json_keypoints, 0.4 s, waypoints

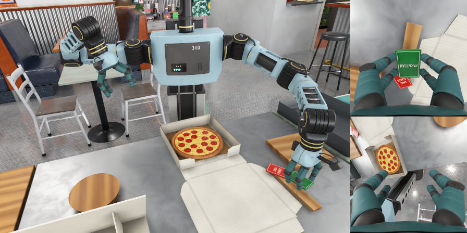R 326 -266 311, 0 34 -94, 0 -94 -34, 82, tips 18 -49 131, 19 49 131, -19 49 131, -19 -49 131. L 584 327 62, 0 0 -100, 50 -87 0, 45, tips 19 30 131, 19 -31 131, -19 -30 131, -19 32 131. Base. Camera 1112 -65 622, -87 0 -50, 2 100 -5
{"right": {"points": [326.3, -306.5, 423.9, 326.2, -217.6, 328.5, 326.6, -313.7, 293.7], "thumb": [18.5, -49.1, 130.9], "index": [18.6, 49.3, 131.3], "middle": [-18.6, 49.0, 131.0], "ring": [-18.6, -48.9, 130.8]}, "left": {"points": [583.8, 326.4, 182.2, 600.5, 298.3, 62.2, 567.7, 354.9, 62.2], "thumb": [18.6, 30.2, 130.6], "index": [18.6, -31.4, 131.0], "middle": [-18.6, -30.4, 130.5], "ring": [-18.6, 31.6, 130.8]}, "base": [0.0, 0.0, 0.000]}

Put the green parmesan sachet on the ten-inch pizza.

{"right": {"points": [326.0, -306.6, 424.0, 326.0, -217.8, 328.5, 326.4, -313.6, 293.8], "thumb": [18.5, -48.9, 130.9], "index": [18.6, 49.7, 130.6], "middle": [-18.6, 48.7, 131.1], "ring": [-18.6, -48.6, 130.9]}, "left": {"points": [584.1, 326.1, 211.5, 596.3, 304.4, 91.5, 571.1, 348.0, 91.6], "thumb": [18.6, 23.7, 129.5], "index": [18.6, -21.3, 129.1], "middle": [-18.6, -23.0, 129.0], "ring": [-18.6, 23.1, 129.2]}, "base": [0.0, -0.1, 0.000]}
